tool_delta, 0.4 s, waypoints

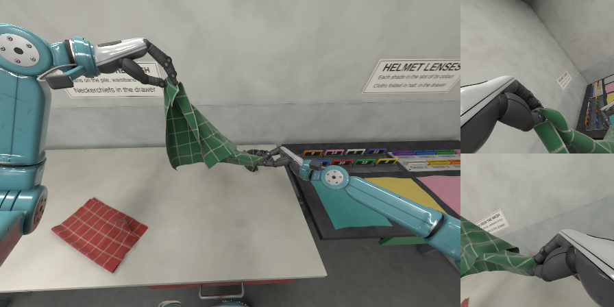R 106 397 394, -93 36 3, 0 -10 99, 0, tips 13 44 124, 21 49 125, 5 52 126. L -142 130 393, 60 75 27, -58 64 -50, 0, tips 12 -44 122, 19 -54 125, 3 -55 125. Base. Head 0 42. Camera 1500, 0 67 74, 100 0 0

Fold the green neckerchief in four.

R520500471496478494500t506530485i498479489m500487493 L479531503495506492500t506477489i501519491m501509496 B500500500 E500501
